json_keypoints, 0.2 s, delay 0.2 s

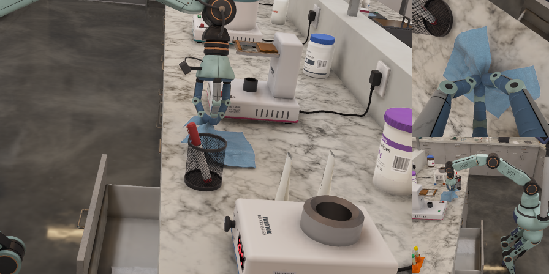R 635 -125 977, 2 -34 -94, -5 94 -34, 0, tips 0 -7 147, 10 4 146, -5 2 147. Camera 492 -1365 1488, 10 91 -41, 99 -6 10
{"arm": {"points": [632.1, -84.2, 1089.8, 635.1, -134.1, 980.2, 634.2, -115.3, 973.5], "thumb": [0.0, -7.4, 147.2], "index": [9.9, 4.2, 146.1], "middle": [-5.2, 1.6, 146.9]}}

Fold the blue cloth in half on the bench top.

{"arm": {"points": [669.6, -85.2, 1084.8, 673.0, -139.5, 976.8, 671.6, -111.9, 966.9], "thumb": [0.0, 9.2, 137.7], "index": [-9.7, -5.3, 134.3], "middle": [14.6, -8.2, 132.6]}}
